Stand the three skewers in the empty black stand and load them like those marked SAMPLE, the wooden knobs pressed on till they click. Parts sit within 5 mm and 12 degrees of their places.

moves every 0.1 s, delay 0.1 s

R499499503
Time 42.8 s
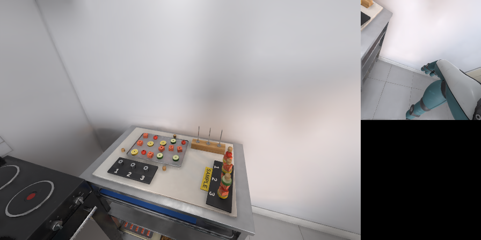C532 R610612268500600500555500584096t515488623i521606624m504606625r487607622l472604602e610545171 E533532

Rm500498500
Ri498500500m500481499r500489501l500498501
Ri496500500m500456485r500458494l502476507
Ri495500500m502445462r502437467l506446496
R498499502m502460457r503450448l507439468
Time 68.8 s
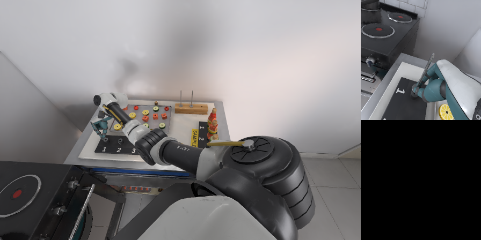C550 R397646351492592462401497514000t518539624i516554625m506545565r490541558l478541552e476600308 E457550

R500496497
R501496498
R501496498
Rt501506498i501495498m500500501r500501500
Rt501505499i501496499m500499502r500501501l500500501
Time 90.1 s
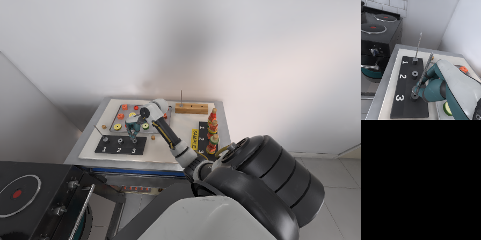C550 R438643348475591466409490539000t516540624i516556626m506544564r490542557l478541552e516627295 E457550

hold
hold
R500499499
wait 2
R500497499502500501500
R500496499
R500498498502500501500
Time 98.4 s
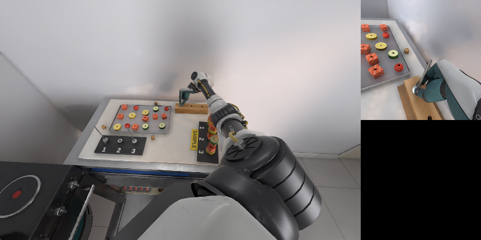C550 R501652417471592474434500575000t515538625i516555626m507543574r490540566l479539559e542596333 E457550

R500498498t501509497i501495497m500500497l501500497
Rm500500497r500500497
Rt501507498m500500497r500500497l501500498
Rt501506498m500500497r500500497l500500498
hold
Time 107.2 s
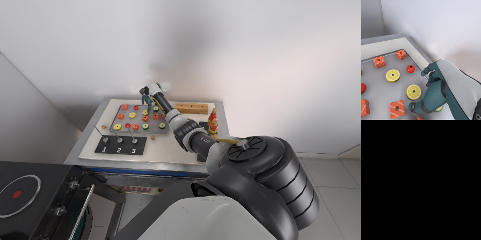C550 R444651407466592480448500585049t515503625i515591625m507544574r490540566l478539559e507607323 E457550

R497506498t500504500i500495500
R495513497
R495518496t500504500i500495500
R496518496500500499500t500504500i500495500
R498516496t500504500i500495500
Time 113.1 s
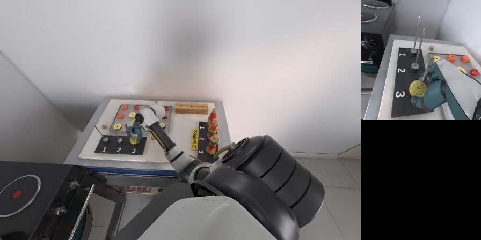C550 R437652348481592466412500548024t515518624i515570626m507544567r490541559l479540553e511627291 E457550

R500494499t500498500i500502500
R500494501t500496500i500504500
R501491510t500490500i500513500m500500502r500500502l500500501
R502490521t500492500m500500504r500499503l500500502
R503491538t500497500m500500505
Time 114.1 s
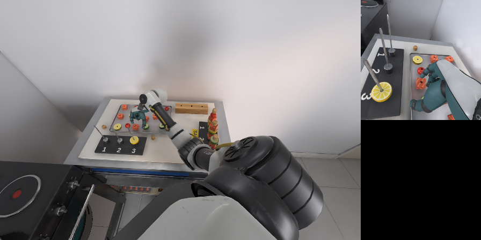C550 R439649373482592465412500547039t515509625i515584626m506544574r490540564l478540557e511617312 E457550

R515499546r500501501
R512499532500501500500l501499502
R507499516
hold
hold
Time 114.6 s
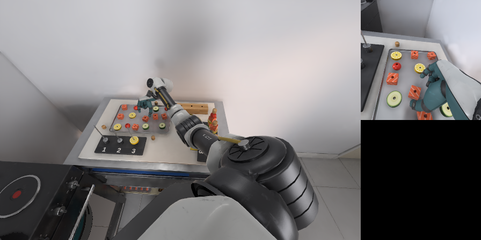C550 R445649393481592465412500548039t515510625i515583626m506544574r490540566l479540559e508604326 E457550

hold
hold
R498505496501498500500t500504500i500497500
R497512494501495500500
R496518493501494500500t500504500i500496500
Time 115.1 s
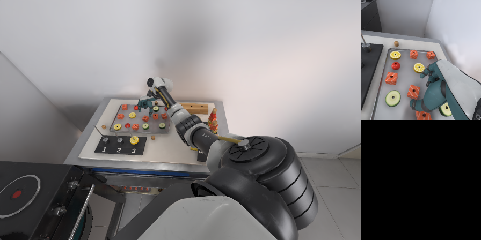C550 R445650393481592466412500547038t515510625i515583626m506544574r490540566l479539560e508603327 E457550

R497518494501495500500t500503500i500495500
R499517496t500504500
R500513497i500494500
R500507498t500504500i500493500
R500502498t500504500i500493500
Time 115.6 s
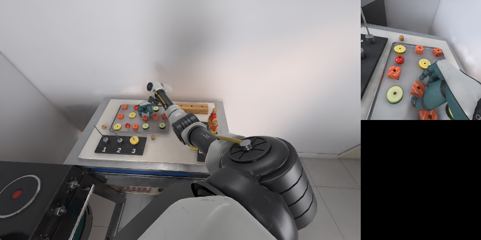C550 R444659391484592465409500541029t515516625i515576626m506544574r490540566l479539560e505602327 E457550

Rt500504500i500493500
Rt500505500i500493500
Rt500505500i500493500
Rt500505500i500493500
Rt500503500i500495499
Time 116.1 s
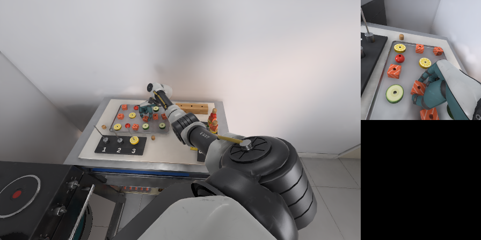C550 R444660391484592465409500541018t515522625i515566626m506544574r490540566l479539560e505601327 E457550

Rt501507498i501492497m500500498r500500498l500500498
Rm500500497r500500497
R500493498t501510498i501492498m500500497l500500497
R500482497500499500500t500509499m500500497r500500497
R499469491500498500500m500500497r500500497l500500498
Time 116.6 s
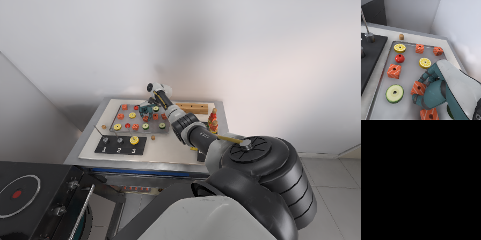C550 R444659391484592465409500542016t515523624i515563625m506544572r490540563l479540557e505602327 E457550

R497458480500496500500m500500497l500501498
R495452468499493500500
R494449459499491500500i501492498m500500497r500501498l500501498
R493450455499490500500
R492451453499490500500
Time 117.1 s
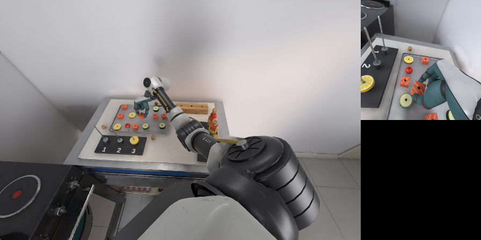C550 R443642382486592464406500534016t515523625i515563626m506544568r490541560l478541554e509608322 E457550

R492452453499489500500
R491452452499489500500
R492457456499490499500
R493466463499492499500
R496477476499495500500
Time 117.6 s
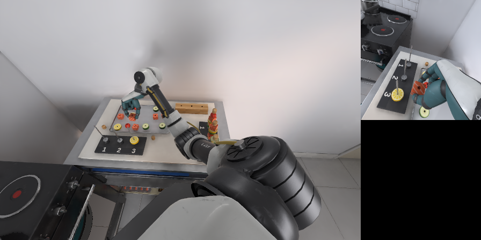C550 R439620361492592462402500519016t515523625i515563626m506544566r490541559l478541553e507612317 E457550

R498488487499497500500
hold
hold
hold
R496500488
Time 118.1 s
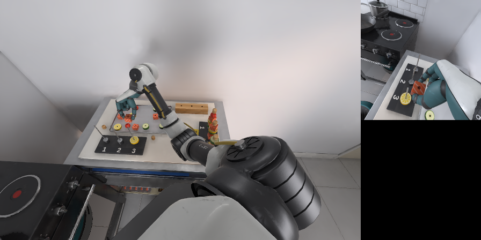C550 R439615355495592461401501514016t515523625i515563626m506544566r490541559l478541553e504612316 E457550

R494501479
R493505477
R496507484
R498509492
R500510497
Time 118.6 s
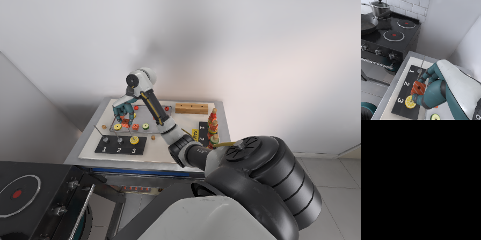C550 R437617348495592461401500514016t515523625i515563626m506544566r490541559l478541553e502615311 E457550

R500512499
R500518499
R499531498
R499543498
R500551498
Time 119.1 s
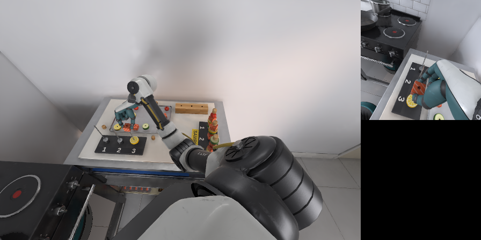C550 R436625348495592461401500514016t515523625i515563626m506544566r490541559l478541553e503617307 E457550

R500550499
R500540498
R500526498
R500511498
R500503499
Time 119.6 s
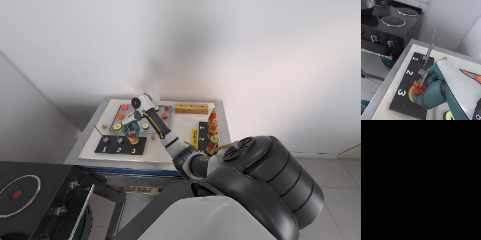C550 R436646348495592461401501514016t515523625i515563626m506544566r490541559l478541553e506621302 E457550

hold
hold
hold
R500496499t501504499i501496499
R500495499t500499500i500499500
R500494499t500498500i500502500
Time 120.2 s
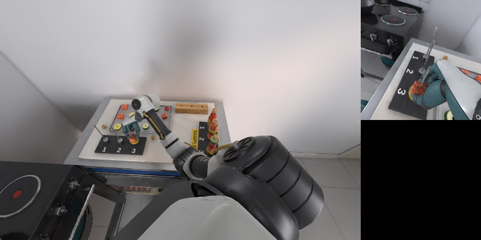C550 R436647348495592461401500514016t515523625i515564626m506544566r490541559l478541553e506622302 E457550

R500494500t500496500i500504500
R500489504t500491499i500514499m500500502r500500502l500500501
R499485510500501500500t500493499i499512499r500500503l500499504
R498488519500502500500t500499500i499507500m500500506r500500504
R496496527500503500500t501503500i500501500m500500506l501499504
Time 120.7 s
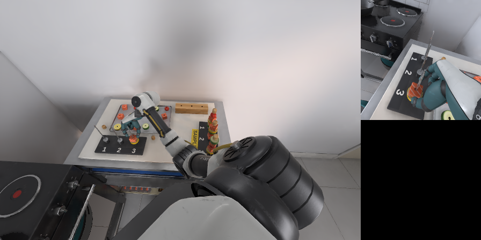C550 R436643350495592461401500515030t514514624i515575625m506544568r490541561l478540555e506620304 E457550

R495505537501504500500i500499500r500500502
R493511544501504500500t500502500m500500502r499500502
R493513546501504500500m500500501l500500501
R493512542501504501500r500500502
R494509531501504501500r500499501
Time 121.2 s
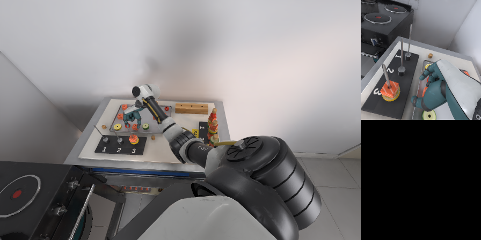C550 R434646367493592461402501520027t515518624i515576625m506544574r490541565l479539559e502611316 E457550

R496505521r500499501
R498501509
R500499503
hold
hold
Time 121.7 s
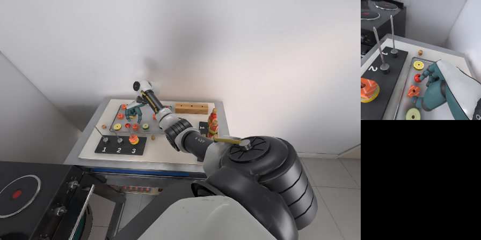C550 R432649377491592462403500523027t515518624i515576625m506544574r490540566l479539559e499604322 E457550

hold
R498505496t500503500i500497500
R498511493500500499500t501506499i501494499m500500498r500500498l500500498
R498517492t500502500i500497500m500499500r500501500l501500500
R499517494t500499500i500501500m500500501r500500501l500500501
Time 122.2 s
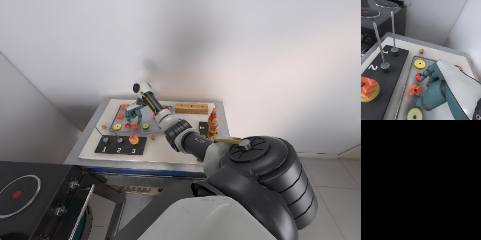C550 R432652376491592462403500523021t515521624i515572625m506544573r490540565l478539559e498604321 E457550

R500516496r500500501
R500513498
R500507498
hold
hold
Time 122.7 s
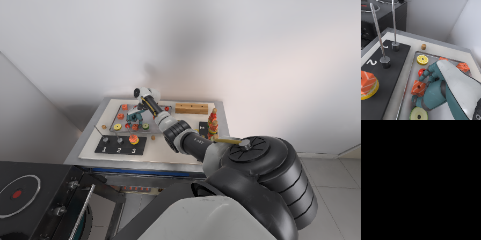C550 R432659375491592462403501523024t515519624i515574625m506544574r490540566l478539560e497605321 E457550

hold
Rt500505500i500496500
hold
Ri500496500
R500498499t500504500i500496500
Ri500496500
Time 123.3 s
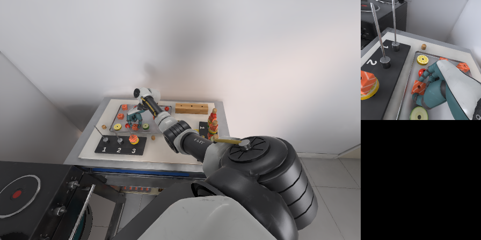C550 R432659375491592462403501523018t515524624i515570625m506544574r490540566l478539560e497605320 E457550

Rt500503500i500496500
Rt500501500i500498500
Rt500505499i500495499m500500497r500500498l501500498
Rr500500497
Rt500506499i500494499m500500497r500500497l501500497
Ri501494499m500500497r500500497
Rm500500497r500500497l500500498
Rm500500497l500500498
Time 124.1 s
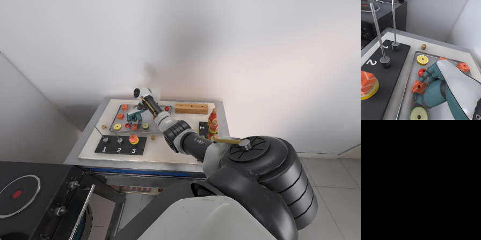C550 R432659375491592462403501523015t515526624i515568625m506544570r490540563l479539557e497605321 E457550

R500497498
R500489498m500500498r500501498l500501498
R499479497
R495466493500498500500
R491457486500496500500
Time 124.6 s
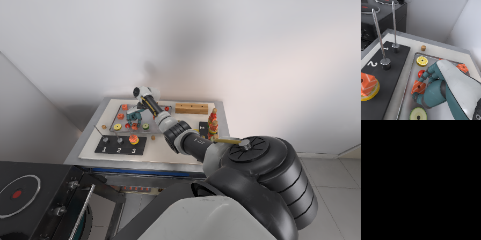C550 R432656375491592462403500523014t515526624i515568625m507544567r490541559l478540554e498605320 E457550

R486450481500495500500
R484448478500494500500
R482448476500494500500
R482449476500493500500
R482451475500493500500
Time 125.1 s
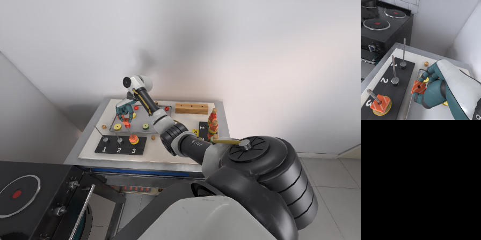C550 R426634367494592462401500516014t515526624i515568625m507544566r490541559l478541554e494605318 E457550

R483453475499493501500
R486464476499495500500
R489474480500496500500
R494487487500498500500
R498493494
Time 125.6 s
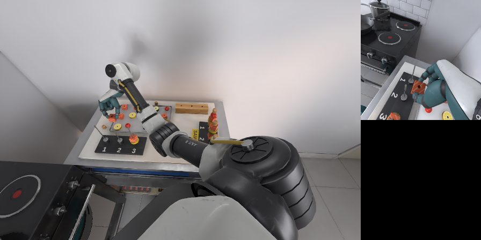C550 R419616357497592461400500507014t515526624i515568625m507544566r490541559l478541554e486602315 E457550

hold
hold
hold
R499499488
R498499479
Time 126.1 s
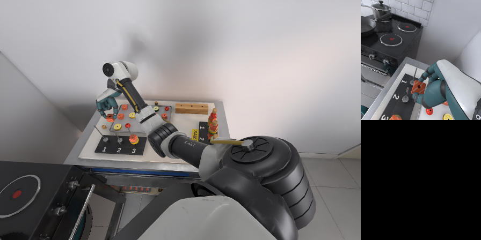C550 R418615356497592461400500506014t515526624i515568625m507544566r490541559l478541554e485601315 E457550

R498502477
R499504483
R499507491
R500508496
R500509499
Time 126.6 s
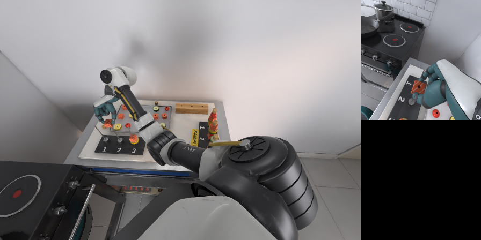C550 R417617349497592461400500506014t515526624i515568625m507544566r490541559l478541554e484606310 E457550

R500511499
R500520498
R500530498
R500542498
R500548499
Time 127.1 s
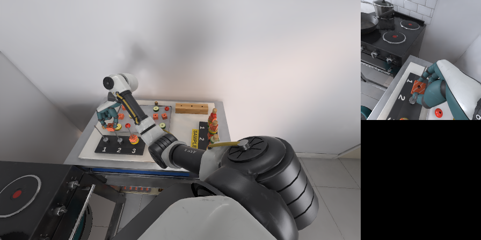C550 R417625349497592461400500506014t515526624i515568625m507544566r490541559l478541554e486608308 E457550

R500549499
R500544499
R500532498
R500521498
R500509498
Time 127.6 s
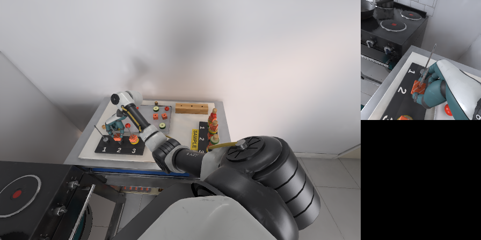C550 R417647349498592461400500506014t515526624i515568625m507544566r490541559l478541554e489612305 E457550

hold
R500498499t501506499r500501500
hold
hold
R500497499t500503499i500497499
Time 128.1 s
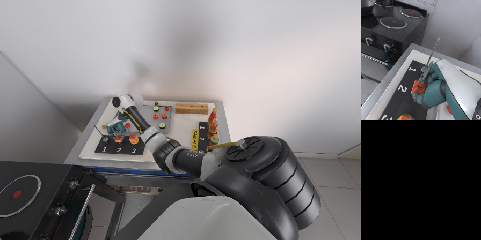C550 R417649349497592461400500506014t515526624i515568625m507544566r490541559l478541554e489612305 E457550

R500495499t499500500i500499500r500499500
R500494499t500498500i500502500
R500493500t500496500i500504500
R501488505500502500500t500489500i500511500m500500502r500500502l500500501
R504482513500504500500t500485500i500514500m500500505r500500503l500500503
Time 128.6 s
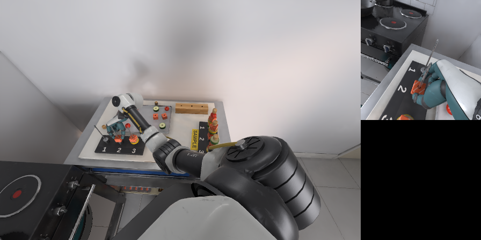C550 R417648349497592461400500506018t515524624i515570626m506544566r490541559l478541554e489612305 E457550

R513481527500508500500m500500506r500500504
R523486539500512500500t500494500m500500505r500501503
R534493546500515500500r500500502l500500502
R540499546500515500500r500500502
R543503545500515500500
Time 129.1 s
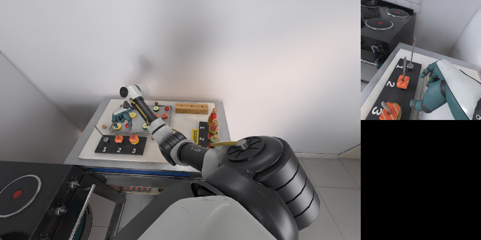C550 R425642363492592462402500520039t515510624i515584626m506544573r490541564l478540557e496610313 E457550

R544505545500515500500m500500501r500500502l500499501
R545506544500515500500l501499502
R545506544500515500500
R545506543500515500500
R545505542500515500500
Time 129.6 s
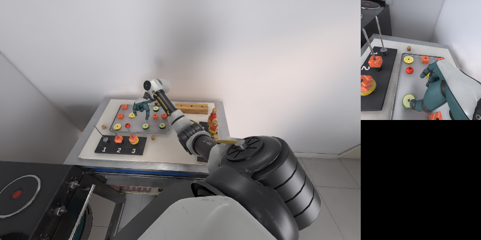C550 R445645384483592464410500543039t515510625i515584626m506544574r490541566l479539560e512609322 E457550

R547506541500516500500
R547506540501516500500
R548506540501517499500
R546506538501516499500
R538504532501514500500
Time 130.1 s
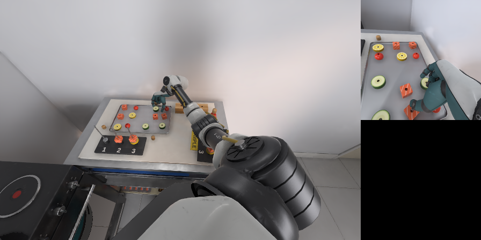C550 R466649404474592470423500564039t515510625i515584626m506544574r490541566l479539560e525604329 E457550

R528503523501510500500
R515500512
hold
R500498499500501500500
hold
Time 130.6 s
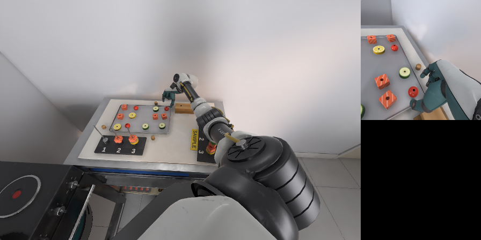C550 R478651414471592474433500575039t515510625i515584626m506544574r490541566l479539560e528600332 E457550

hold
hold
R498505495t500504500i500495500
R496512493501499499500
R496518492t500504500i500495500
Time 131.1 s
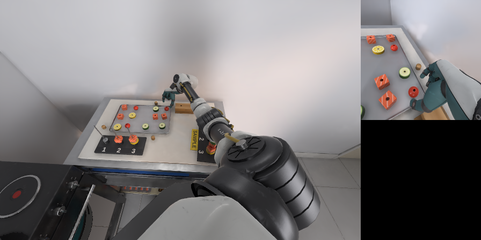C550 R478652414470592474434500575036t515511625i515581626m506544574r490541566l479539560e528601332 E457550

R497518495t500504500i500495500
R499516497i500495500
R499513497t500504500i500495500
Rt500504500i500495500
R500501498t500504500i500495500
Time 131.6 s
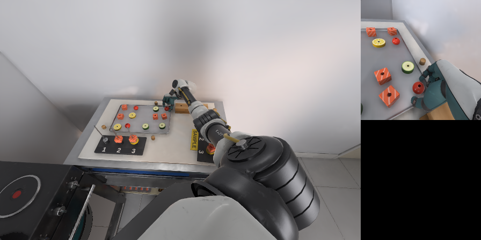C550 R477660413471592474433500575027t515517625i515574626m506544574r490541566l479539560e525602331 E457550

Rt500504500i500495500
Rt500505500i500495500
Rt500505500i500494500
Rt500505500i500494500
Rt500501500i500498500
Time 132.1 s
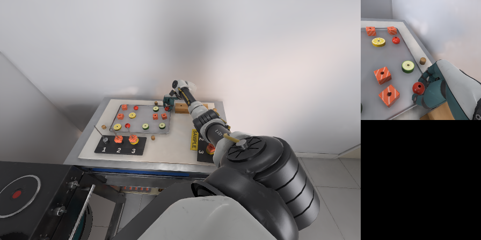C550 R477661413471592474433500575017t515523625i515566626m507544574r490541566l479539560e525602331 E457550

Rt500505499i500495499m500500499r500500499l500500499
Rt500506498i500494498m500500497r500500497l500500497
R499493498t501508498i501492498
R498483497m500500497r500500497l500500497
R492471493500498500500m500500497r499500497l500500498
R481463486500496500500m500500497l500501498
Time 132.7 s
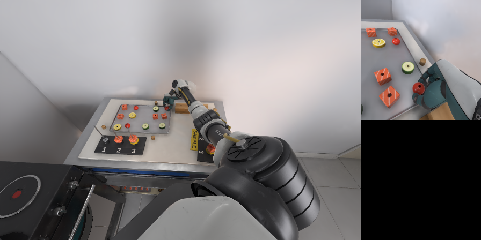C550 R476659413471592475433500575015t515524624i515564626m507544571r491541563l479539557e526602331 E457550

R470460478500494500500t500507499m500500497r500500497l500501498
R461460473500492500500
R458463470500491500500
R456464468500491500500m500500498r500501499
R457466465500492499500
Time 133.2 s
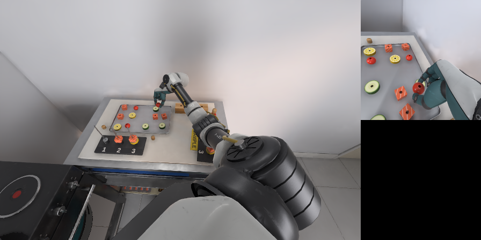C550 R463642404474592472427500568015t515524624i515564626m507544568r490541560l478540554e524605328 E457550

R459467462500493499500
R463469458500493500500
R468470453501494500500
R475472448500495500500
R483475444
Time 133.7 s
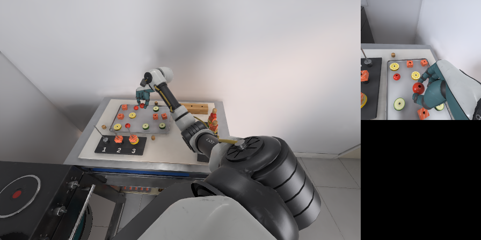C550 R445628386478593470419500559015t515524624i515564626m507544566r490541559l478540554e513610322 E457550

R492477442499497501500
R499480441498498501500
R503483446498498501500
R504487456
R502491472
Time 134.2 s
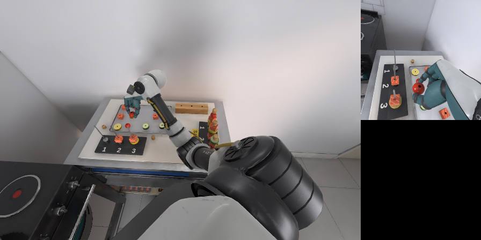C550 R441618361478592468417500556015t515524624i515564626m507544566r490541559l478540554e510618309 E457550

R501495486499499500500
hold
R500499499
hold
R498498497
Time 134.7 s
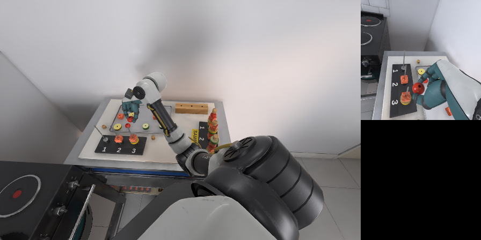C550 R442616354478592467417500555015t515524624i515564626m507544566r490541559l478540554e509620305 E457550

R493499491
R488500484
R487503483
R490506486
R495508492
